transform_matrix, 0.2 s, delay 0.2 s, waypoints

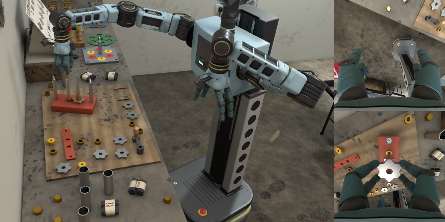R 599 -399 220, 0 0 -100, -62 -78 0, 40, tips 19 -28 130, 19 28 131, -19 29 131, -19 -29 131. L 376 294 364, 0 0 -100, 0 -100 0, 112, tips 19 66 131, 19 -66 131, -19 -66 131, -19 66 131. Base. Camera 1104 984 1051, -50 -64 -59, -81 58 6
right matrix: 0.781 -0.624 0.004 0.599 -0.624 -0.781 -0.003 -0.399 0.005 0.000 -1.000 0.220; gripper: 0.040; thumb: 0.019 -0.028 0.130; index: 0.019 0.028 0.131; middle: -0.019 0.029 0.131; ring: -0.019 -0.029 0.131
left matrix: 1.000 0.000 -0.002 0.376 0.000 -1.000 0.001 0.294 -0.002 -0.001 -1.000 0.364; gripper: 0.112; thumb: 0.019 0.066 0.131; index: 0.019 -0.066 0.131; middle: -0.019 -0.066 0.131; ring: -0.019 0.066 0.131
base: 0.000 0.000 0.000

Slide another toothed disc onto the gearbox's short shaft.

right matrix: 0.775 -0.632 0.001 0.600 -0.632 -0.775 -0.002 -0.398 0.002 0.001 -1.000 0.180; gripper: 0.025; thumb: 0.019 -0.014 0.127; index: 0.019 0.005 0.124; middle: -0.019 0.005 0.124; ring: -0.019 -0.006 0.124
left matrix: 1.000 0.000 -0.001 0.376 0.000 -1.000 0.001 0.294 -0.001 -0.001 -1.000 0.364
